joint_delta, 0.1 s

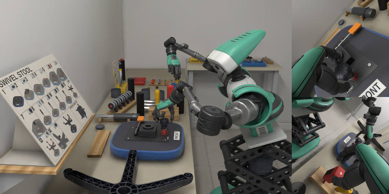R joints 131 74 -82 96 137 -107 -65, 440 -306 278, -1 -2 -100, -26 97 -2, 41, tips 15 19 125, 24 74 125, 6 75 126, -10 40 66, -22 39 60. L joints 116 53 -85 131 66 -76 64, 497 76 146, 1 -2 -100, -96 28 -2, 56, tips 15 -11 124, 24 -82 126, 6 -82 125, -10 -40 66, -21 -39 59. Torso joints 95. Base. Camera 430 1556 777, 10 -94 -32, -99 -10 -2

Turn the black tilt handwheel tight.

R500501500500500500500499t500500500i500500500r500501500l500500500 L500498500499500496503501t500500500i500500500m500500500r500500500l500500500 B500500500
